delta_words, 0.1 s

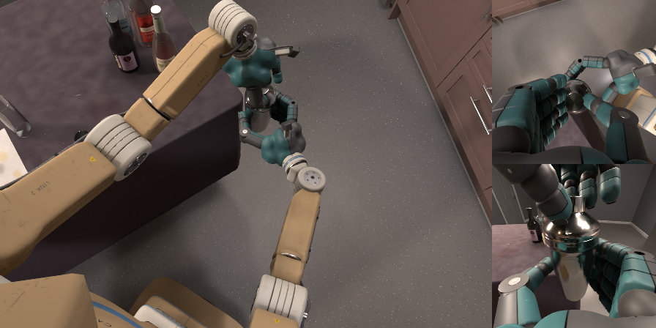R 93 1038 560, -42 22 88, 90 1 43, 69, tips 0 -51 180, 43 44 184, 14 45 184, -14 44 184, -43 44 184. L 83 919 567, 29 96 6, 1 6 -100, 30, tips 0 31 180, 43 -24 183, 14 -24 183, -14 -24 183, -43 -24 183. Camera 1225, 5 93 36, 100 -5 0

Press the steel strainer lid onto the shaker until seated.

R up 6 away 1 tipaway 1 close 15t500524496i500489499m500489499r500489497l500489499 L down 3 near 1 tipaway 0 close 15t500495499i500502500m500502500r500502500l500502500
